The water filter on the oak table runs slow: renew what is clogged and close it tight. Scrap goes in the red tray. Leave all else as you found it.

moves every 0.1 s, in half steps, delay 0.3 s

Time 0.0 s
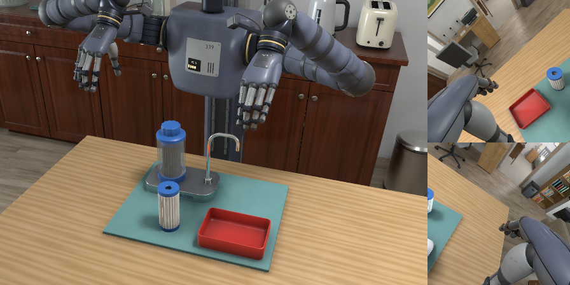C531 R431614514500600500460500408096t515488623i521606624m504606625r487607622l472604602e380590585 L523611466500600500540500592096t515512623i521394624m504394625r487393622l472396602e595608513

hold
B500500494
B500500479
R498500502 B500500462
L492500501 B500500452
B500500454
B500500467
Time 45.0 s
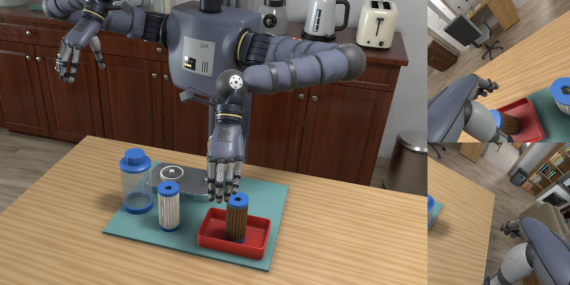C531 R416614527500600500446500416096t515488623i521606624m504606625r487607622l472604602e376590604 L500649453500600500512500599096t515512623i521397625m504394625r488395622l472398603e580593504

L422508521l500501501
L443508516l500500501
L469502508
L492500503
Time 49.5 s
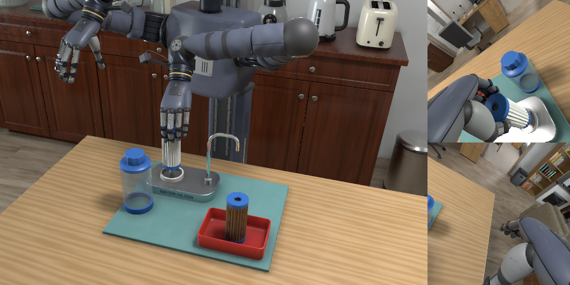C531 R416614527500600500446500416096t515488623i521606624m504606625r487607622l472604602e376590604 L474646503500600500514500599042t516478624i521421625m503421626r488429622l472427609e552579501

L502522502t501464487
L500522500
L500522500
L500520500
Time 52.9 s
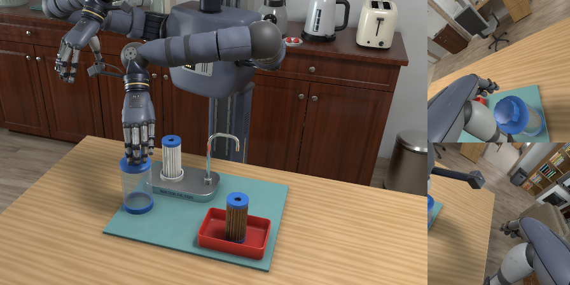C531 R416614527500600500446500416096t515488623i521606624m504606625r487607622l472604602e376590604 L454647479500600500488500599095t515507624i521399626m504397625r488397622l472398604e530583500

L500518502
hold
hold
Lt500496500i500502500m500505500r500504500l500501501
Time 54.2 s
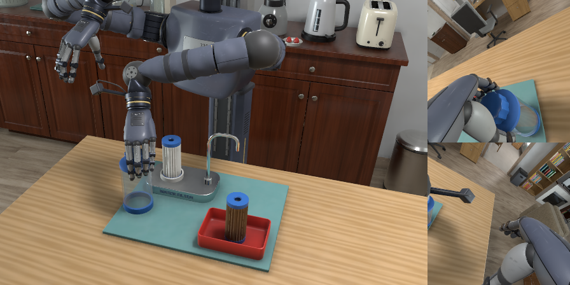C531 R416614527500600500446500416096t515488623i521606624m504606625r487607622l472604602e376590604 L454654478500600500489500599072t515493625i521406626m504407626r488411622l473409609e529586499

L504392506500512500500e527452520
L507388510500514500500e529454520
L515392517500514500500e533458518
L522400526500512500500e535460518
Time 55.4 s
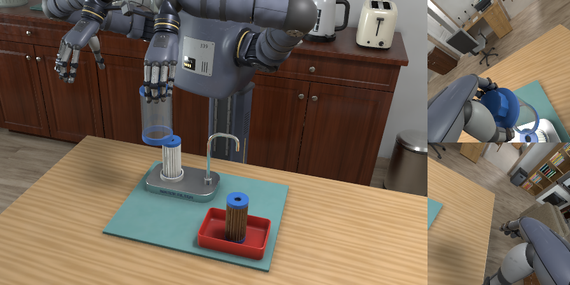C531 R416614527500600500446500416096t515488623i521606624m504606625r487607622l472604602e376590604 L470612499499600499515501599071t516492625i521406626m504407625r488412622l473414610e555568508

Lt500462492
L500498500
hold
hold
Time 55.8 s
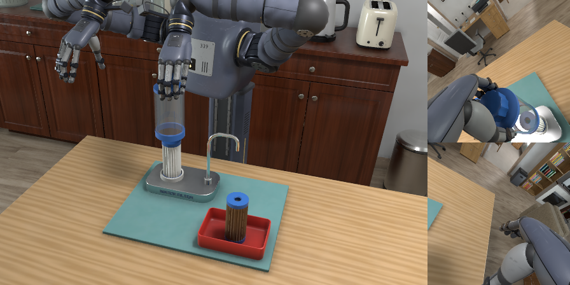C531 R416614527500600500446500416096t515488623i521606624m504606625r487607622l472604602e376590604 L474614503500600500517500599071t516492625i521406626m504407625r488412622l473414610e557568508

L502516504500480500500
L502538506500456500500
L498560504500440500500
L496576500500430500500e424486505
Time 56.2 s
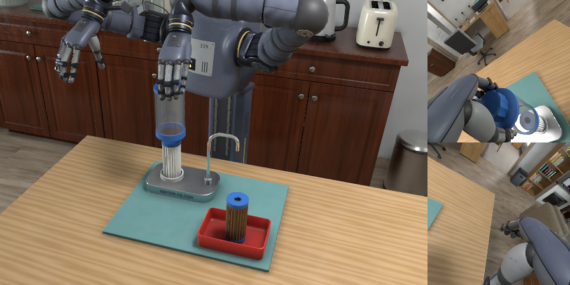C531 R416614527500600500446500416096t515488623i521606624m504606625r487607622l472604602e376590604 L474614503500600500515500599071t514492625i521406626m504407625r488411622l473414610e556568508

L496590498500424500500e415486511
L498594498500424500500t503462493i499522500m501519498r500501500e414508500
L498580500500440500500e432524492
L498556500500460500500
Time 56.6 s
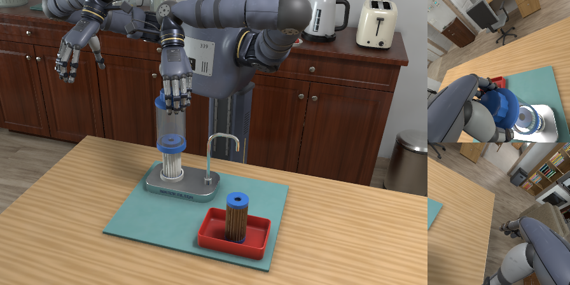C531 R416614527500600500446500416096t515488623i521606624m504606625r487607622l472604602e376590604 L474629504500600500468500595071t514492625i521406626m504407625r488411622l473414610e540565509

L500536500500480500500
L502522500
L502510498500504500500
L502504496500514500500
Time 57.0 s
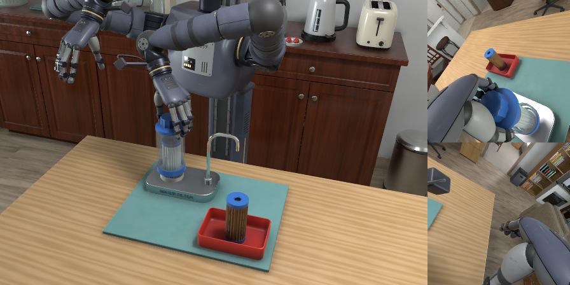C531 R416614527500600500446500416096t515488623i521606624m504606625r487607622l472604602e376590604 L474646504500600500433500574071t515492625i521406626m504407625r488412622l473413610e530570507

L502504496500552500500
L502504498500590500500
L502502498500608500500
L502502498500612500500
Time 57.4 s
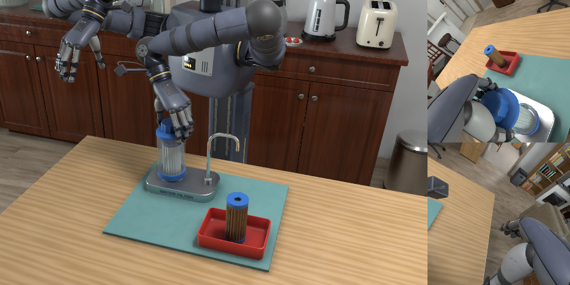C531 R416614527500600500446500416096t515488623i521606624m504606625r487607622l472604602e376590604 L474647504500600500447500585071t515493625i521407626m504407625r487412622l473413610e533571506

L502502498500612500500
L500502498500610502500e621546496
L500502498500606502500
L500502498500600502500
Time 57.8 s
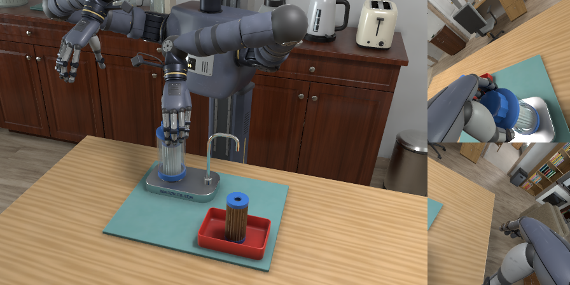C531 R416614527500600500446500416096t515488623i521606624m504606625r487607622l472604602e376590604 L474647504501600500514499599071t515493625i521407626m504408625r487412622l473413610e554576503

L500502498500592500500e572544509
L500500500500584502500
L498500500500580502500
L498500500500578502500
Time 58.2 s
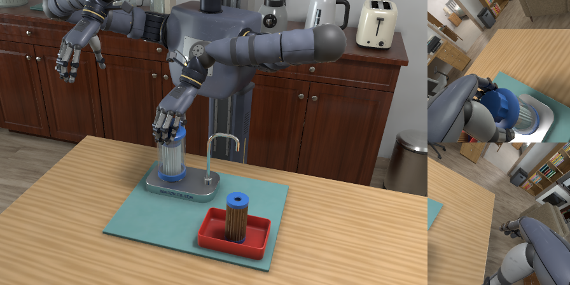C531 R416614527500600500446500416096t515488623i521606624m504606625r487607622l472604602e376591604 L475647504501600501579499562071t515493625i521407626m504408625r487412622l473413610e574586504

L498500500500576502500e503550486
L498500500500576500500e489566477
L498500500500586500500t502460492m501517498e474564474
L498500500500596500500
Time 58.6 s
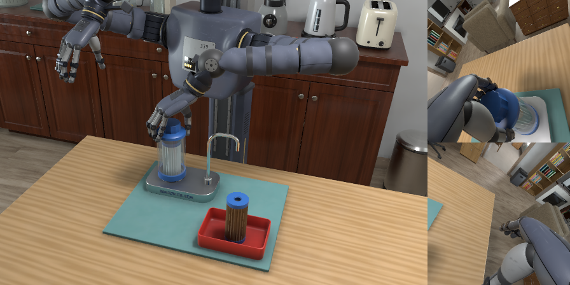C531 R416614527500600500446500416096t515488623i521606624m504606625r487607622l472604602e376590604 L475647503500600500600500500071t515493625i521407626m504408625r487412622l473413610e579595503

L498500500502602500500
L498500500502606500500
L498500502500578500500
L500500504500534500500
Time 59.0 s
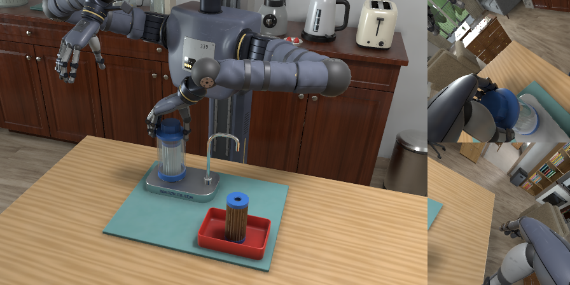C531 R416614527500600500446500416096t515488623i521606624m504606625r487607622l472604602e376591604 L475647503500600500577500437071t515493625i521407626m504408625r487412622l473412610e569605497

hold
hold
Lt501464494i499518500m500515498
Lt500483499i500508501m500507500l500499500
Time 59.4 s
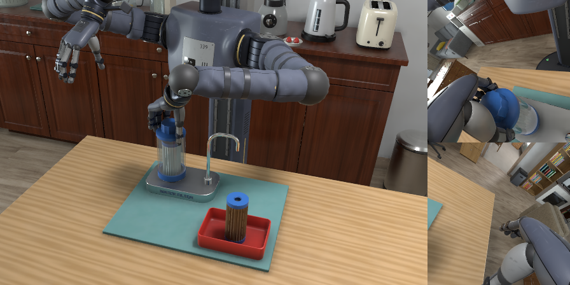C531 R416614527500600500446500416096t515488623i521606624m504606625r487607622l472604602e376591604 L475647503499600500551500414071t515493625i521407626m504408625r487412622l473412610e561607495

L500500504500498498500t500501500i500499500m500499500
L500500504500488498500t500501500i500498500m500498500r500498500l500498499
L500500504500450500500t501502500i500497500m500497500r500496500l500497499e541492511
L502498502500412500500t501502500i500496500m500496500r500495500l500496499
L504498504500400500500t502511500i500492499m500491500r500489500l500491496
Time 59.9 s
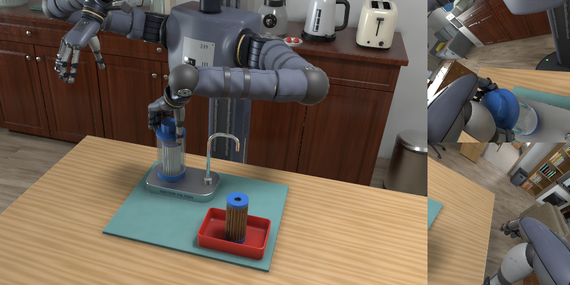C531 R416614527500600500446500416096t515488623i521606624m504606625r487607622l472604602e376591604 L475647503500600500552500415075t515496625i521406626m504407625r487412622l473411609e561607495

L502498504500404502500t501511499i500493499m500494500r500490500l499492496e558474526
L500498502500410502500t500506499i500497500l499493497
L498498502500414502500i500502501l499494497e529464520
L498500502500418500500r500499500
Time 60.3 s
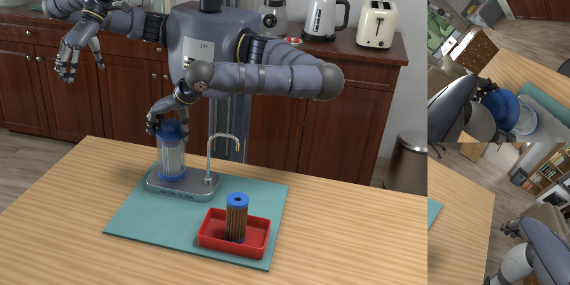C531 R416614527500600500446500416096t515488623i521606624m504606625r487607622l472604602e376590604 L475647503501600500592499460091t515505625i521399625m504400625r487402622l473406607e575603500

L498498502500420500500i500501500
L498498502500418500500e476466498
L498500502500416500500
L498500500500408500500
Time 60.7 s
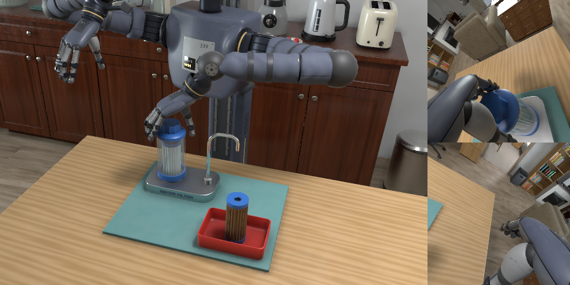C531 R416614527500600500446500416096t515488623i521606624m504606625r487607622l472604602e376590605 L475647504500600500595499530094t515508624i521400626m504399625r487398622l473402605e578596503

L498502500500402500500i500497499e415454486
L498500498500396500500i499496498
L498500498500392500500i499496498e384454496
L498502500500390498500i499496498
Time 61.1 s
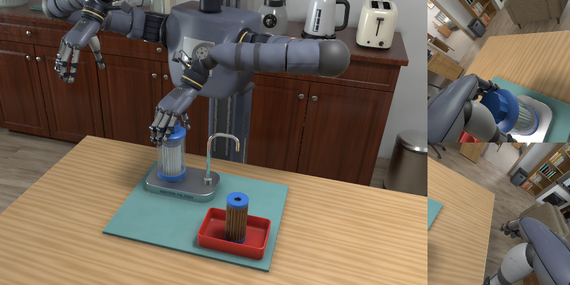C531 R416614527500600500446500416096t515488623i521606624m504606625r487607622l472604602e376590604 L474647504500600501563500578093t515508624i521401626m504399625r487398622l473402605e566588500

L498500500500390498500i500496497e387462513
L498500500500390498500i500495497e398448529
L500500500500396500500i500498499e415446539
L500500502500434500500i500500501
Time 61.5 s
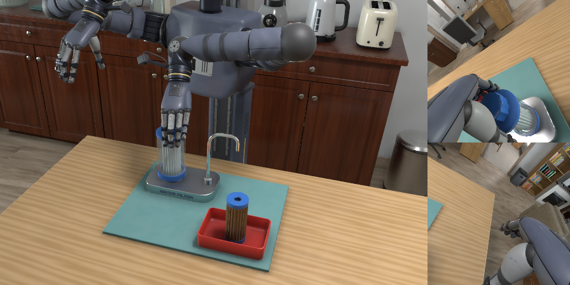C531 R416614527500600500446500416096t515488623i521606624m504606625r487607622l472604602e376590604 L474647503500600500487500599093t515508624i521400626m504399625r487398622l473402605e541579501

L500498500
hold
L502500498502500500500
hold
